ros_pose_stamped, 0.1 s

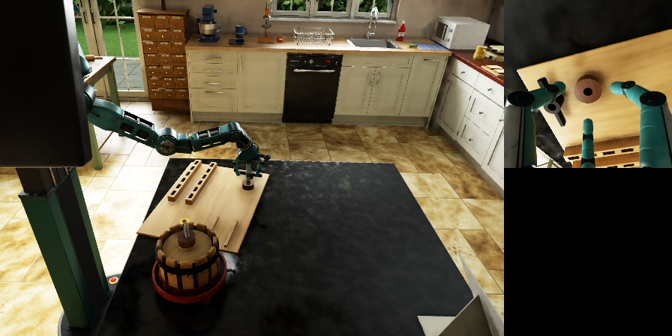R 661 196 69, 0 0 -100, -81 -58 0, 80, tips 0 -48 153, 41 24 152, -42 24 152. Base. Camera 754 -1160 952, -5 85 -53, 100 7 2
pose: {position: {x: 0.6611, y: 0.1958, z: 0.0691}, orientation: {x: 0.889, y: -0.458, z: 0.001, w: 0.000}}
gripper: {position: 0.0795}
thumb: {thumb_x: 0.0000, thumb_y: -0.0482, thumb_z: 0.1527}
index: {index_x: 0.0414, index_y: 0.0239, index_z: 0.1521}
middle: {middle_x: -0.0417, middle_y: 0.0241, middle_z: 0.1524}
base: {forward: 0.0000, left: 0.0000, turn_left: 0.000}

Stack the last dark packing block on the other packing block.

pose: {position: {x: 0.6620, y: 0.1952, z: 0.0570}, orientation: {x: 0.889, y: -0.458, z: 0.001, w: 0.000}}
gripper: {position: 0.0738}
thumb: {thumb_x: 0.0000, thumb_y: -0.0432, thumb_z: 0.1528}
index: {index_x: 0.0374, index_y: 0.0219, index_z: 0.1521}
middle: {middle_x: -0.0377, middle_y: 0.0221, middle_z: 0.1524}
base: {forward: -0.0001, left: 0.0000, turn_left: 0.000}
